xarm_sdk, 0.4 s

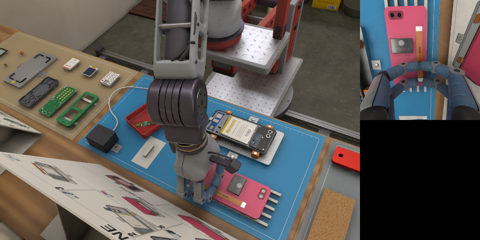R 869 256 821, -1 13 -99, 100 1 -1, 0, tips 18 -6 131, 18 6 131, -18 12 130, -18 -11 130. Camera 1123 428 1404, -50 -42 -76, -52 84 -12
arm.set_servo_cartesian([869.0, 255.9, 821.2, -179.5, -7.8, 90.5])
arm.set_gripper_position(0)
arm.move_thumb(18.4, -6.5, 131.4)
arm.move_index(18.4, 6.3, 131.3)
arm.move_middle(-18.4, 12.1, 130.3)
arm.move_ring(-18.4, -11.1, 130.3)

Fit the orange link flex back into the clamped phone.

arm.set_servo_cartesian([870.0, 255.6, 829.2, -179.5, -7.8, 90.5])
arm.move_thumb(18.4, -6.0, 129.5)
arm.move_index(18.4, 3.5, 128.8)
arm.move_middle(-18.4, 7.0, 129.4)
arm.move_ring(-18.4, -7.1, 129.3)
